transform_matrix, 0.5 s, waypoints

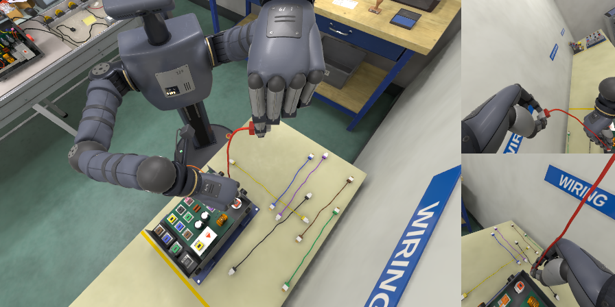R 589 69 308, -19 20 -96, 61 79 4, 0, tips 15 38 125, 17 53 126, 6 43 74, -10 40 66, -22 39 59. L 615 134 616, 28 -13 -95, -86 41 -31, 5, tips 16 -32 124, 16 -58 125, 6 -45 63, -10 -43 56, -22 -42 51. Base. Camera 762 62 862, -44 6 -90, 30 95 -8
right matrix: -0.768 0.610 -0.194 0.589 0.578 0.792 0.198 0.069 0.275 0.040 -0.961 0.308; gripper: 0.000; thumb: 0.015 0.038 0.125; index: 0.017 0.053 0.126; middle: 0.006 0.043 0.074; ring: -0.010 0.040 0.066; little: -0.022 0.039 0.059
left matrix: -0.426 -0.860 0.279 0.615 -0.905 0.406 -0.130 0.134 -0.002 -0.308 -0.951 0.616; gripper: 0.005; thumb: 0.016 -0.032 0.124; index: 0.016 -0.058 0.125; middle: 0.006 -0.045 0.063; ring: -0.010 -0.043 0.056; little: -0.022 -0.042 0.051
base: 0.000 0.000 0.000

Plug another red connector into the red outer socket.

right matrix: -0.723 0.661 -0.200 0.588 0.632 0.750 0.197 0.070 0.280 0.016 -0.960 0.287; thumb: 0.015 0.049 0.122; index: 0.018 0.043 0.123; middle: 0.006 0.043 0.072; ring: -0.010 0.041 0.065; little: -0.021 0.039 0.058
left matrix: -0.438 -0.829 0.346 0.616 -0.899 0.404 -0.170 0.160 0.001 -0.385 -0.923 0.573; gripper: 0.000; thumb: 0.017 -0.043 0.121; index: 0.018 -0.047 0.122; ring: -0.010 -0.042 0.056; little: -0.021 -0.041 0.051
